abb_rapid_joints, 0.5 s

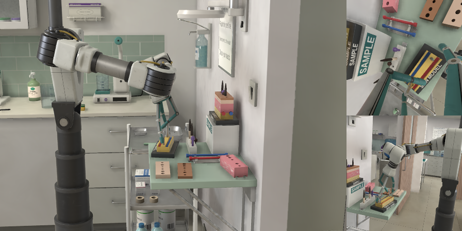R joints 75 13 -87 111 -130 99 98, 445 83 93, 43 -3 -90, -90 5 -43, 171, tips 0 53 154, 97 56 194, -97 55 193. Torso joints 475. Base. Camera 518 -1808 611, -5 97 -23, 100 5 0
MoveAbsJ [74.8,13.0,-87.4,110.9,-129.7,99.0,97.6], vmax, fine, tool0;
g_MoveTo 171.4;
Set_thumb [0.0,53.3,154.1];
Set_index [96.7,55.9,193.7];
Set_middle [-96.6,55.4,193.3];
Set_torso [475.2];
Set_base [0.0,0.0,0.0];

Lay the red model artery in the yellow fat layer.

MoveAbsJ [78.5,24.6,-85.9,101.5,-115.2,81.3,48.8], vmax, fine, tool0;
g_MoveTo 171.1;
Set_thumb [0.0,52.9,154.3];
Set_index [96.6,55.9,193.8];
Set_middle [-96.6,55.2,193.4];
Set_base [0.0,0.1,0.0];
